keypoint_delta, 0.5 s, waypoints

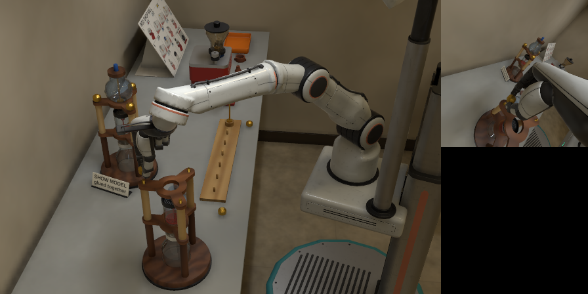R -208 891 1134, -10 99 -4, -38 0 92, 10, tips 23 43 176, 23 86 178, 10 64 89, -15 61 79, -31 59 72. Base. Camera 1244, 0 59 81, 100 1 0

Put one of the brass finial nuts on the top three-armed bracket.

R495508490496499507503500488t501510498i501490497m500500500r500501500l501500500 B500500500
